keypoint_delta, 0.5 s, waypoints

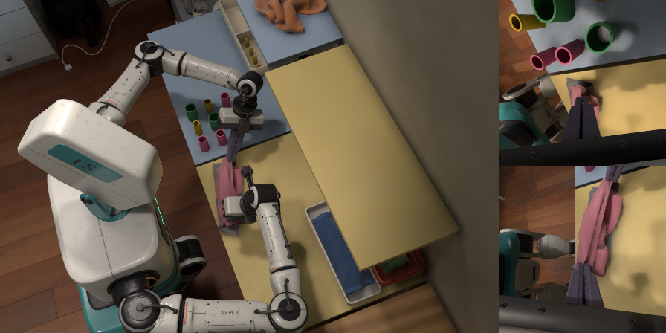R -178 1451 605, -42 89 17, 90 39 17, 3. L -182 1453 807, -30 86 -40, 90 40 17, 2. Base. Camera 1515, -8 88 47, 100 9 0

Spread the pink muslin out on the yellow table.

R502502501493497498501501499 L504502501502501500494497498 B500500500
